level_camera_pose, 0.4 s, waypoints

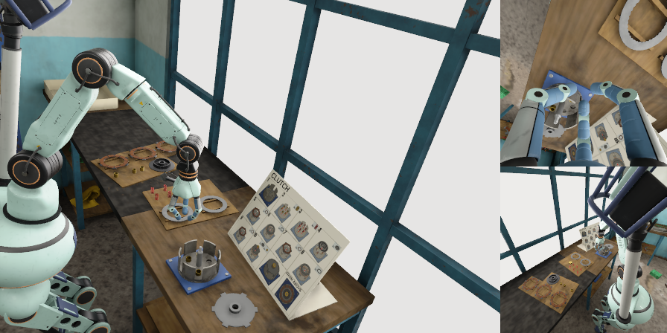R -107 787 1050, 0 100 -1, 82 1 58, 26, tips 0 -21 146, 18 10 147, -18 11 146. Base. Camera 922, 7 48 88, 99 -15 0
R473697513500600499582501558026t500500500i500500500m500500500 B500500500

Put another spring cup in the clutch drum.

R449701539499600500582501558025m500499500
